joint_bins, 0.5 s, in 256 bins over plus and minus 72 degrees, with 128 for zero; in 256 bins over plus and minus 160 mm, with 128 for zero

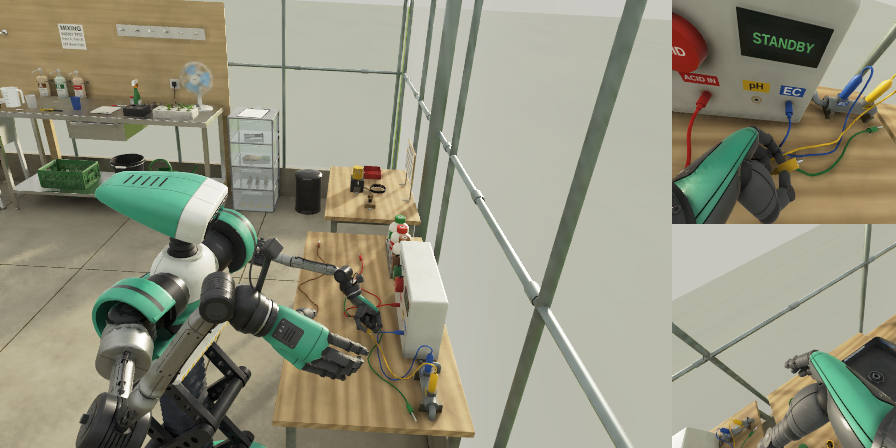R joints 92 60 -33 91 -94 89 -102, 522 -287 583, 27 78 -57, 89 -43 -17, 96, tips 15 -12 123, 21 106 124, 4 106 125, -13 107 122, -28 104 102. L joints -8 51 8 103 67 -52 49, 471 349 55, 13 -69 -71, -83 -47 30, 1, tips 18 -36 105, 19 -58 107, 7 -45 62, -10 -43 56, -22 -41 51. Torso joints 290. Base. Camera 679 -891 1111, -24 86 -45, 96 29 5

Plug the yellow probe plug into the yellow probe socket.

128 128 128 128 128 128 128 255 128 128 128 128 128 128 128 128 128 128 128 128 128 128 128 141 117 124 133 80 97 210 0 128 128 128 128 128 128 128 128 128 128 128 128 128 128 128 128 128 128 128
